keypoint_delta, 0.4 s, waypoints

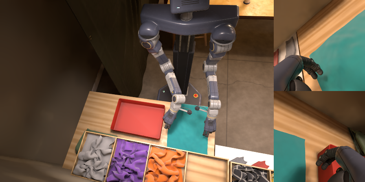R 32 1339 390, -2 100 -1, -60 -2 -80, 60, tips 15 9 124, 24 84 125, 7 84 125, -10 40 66, -21 39 59. L 277 1384 344, -1 100 -2, 22 2 98, 60, tips 15 -10 125, 24 -85 125, 6 -84 125, -10 -40 66, -22 -39 59. Base. Camera 1436, -15 88 45, 99 16 0

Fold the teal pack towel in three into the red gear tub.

R504557495473500517533499480t500500500i500499500m500500500r500500500l500500500 L500512500498499496500500505i500500501m500500500r500500500l500500500 B500500500
